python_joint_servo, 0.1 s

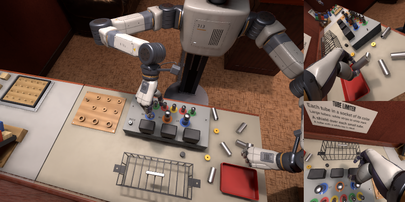R joints 101 50 -82 110 72 -84 92, 573 -170 279, 6 34 -94, 91 -40 -8, 28, tips 15 17 124, 15 77 125, 6 44 74, -10 40 66, -22 39 60. L joints 84 34 -81 49 117 -90 -80, 638 249 121, -6 5 -100, 10 99 4, 11, tips 15 -28 124, 15 -65 125, 7 -44 63, -10 -41 57, -22 -41 51. Torso joints 671. Base. Camera 837 -103 854, -45 -14 -88, -23 97 -4
right.servo_j([1.768, 0.872, -1.430, 1.925, 1.249, -1.458, 1.599])
right.gripper.move(0.028)
right.move_thumb(0.015, 0.017, 0.124)
right.move_index(0.015, 0.077, 0.125)
right.move_middle(0.006, 0.044, 0.074)
right.move_ring(-0.010, 0.040, 0.066)
right.move_little(-0.022, 0.039, 0.060)
left.servo_j([1.469, 0.598, -1.409, 0.851, 2.043, -1.562, -1.397])
left.gripper.move(0.011)
left.move_thumb(0.015, -0.028, 0.124)
left.move_index(0.015, -0.065, 0.125)
left.move_middle(0.007, -0.044, 0.063)
left.move_ring(-0.010, -0.041, 0.057)
left.move_little(-0.022, -0.041, 0.051)
torso.move(0.671)
base.move(0.000, 0.000, 0.000)

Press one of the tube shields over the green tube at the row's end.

right.servo_j([1.751, 0.762, -1.461, 2.011, 1.027, -1.372, 1.675])
right.gripper.move(0.029)
right.move_little(-0.021, 0.039, 0.060)
left.servo_j([1.505, 0.572, -1.425, 0.852, 2.084, -1.537, -1.078])
left.gripper.move(0.000)
left.move_thumb(0.016, -0.040, 0.121)
left.move_index(0.017, -0.053, 0.122)
left.move_middle(0.007, -0.045, 0.062)
left.move_ring(-0.010, -0.042, 0.056)
left.move_little(-0.022, -0.042, 0.051)
